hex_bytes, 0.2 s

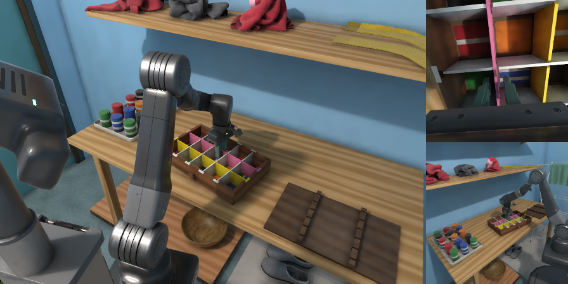R 37 724 899, 0 100 0, -67 0 -75, 22. Base. Camera 768, 0 60 80, 100 -1 0

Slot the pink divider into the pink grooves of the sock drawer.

800800800800800800C29800800800
